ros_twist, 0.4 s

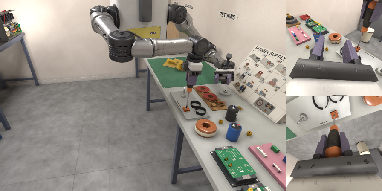R 455 91 1040, -2 -1 -100, 93 -37 -1, 29. L 476 270 1016, 61 -79 -1, -78 -60 -21, 46. Base. Camera 1089 -418 1429, -79 32 -52, 38 93 0

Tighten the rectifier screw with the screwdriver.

right_twist: {linear: {x: 0.001, y: -0.002, z: 0.000}, angular: {x: 0.00, y: 0.00, z: -2.19}}
right_gripper: {position: 0.000}
left_twist: {linear: {x: 0.000, y: 0.000, z: 0.000}, angular: {x: 0.00, y: 0.00, z: 0.00}}
left_gripper: {position: 0.046}
cmd_vel: {linear: {x: 0.000, y: 0.000}, angular: {z: 0.000}}
